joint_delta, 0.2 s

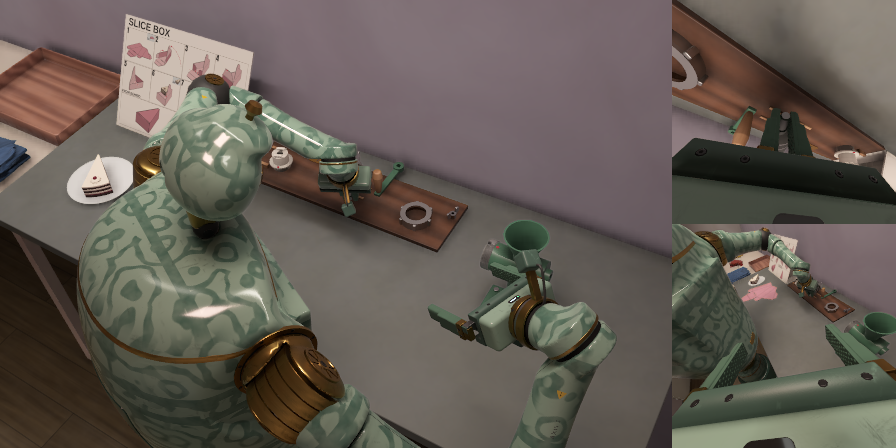R joints 39 42 6 119 -101 125 -75, 344 -214 1245, -9 90 -43, 99 11 1, 110. L joints 78 59 -101 111 -160 95 86, 451 357 921, 25 33 -91, -79 61 0, 12. Torso joints 392. Base. Camera -89 -749 2119, 28 63 -72, 87 -49 -9

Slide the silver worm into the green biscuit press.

R500500500500500500500500 L550525512547528531433488 B500500500
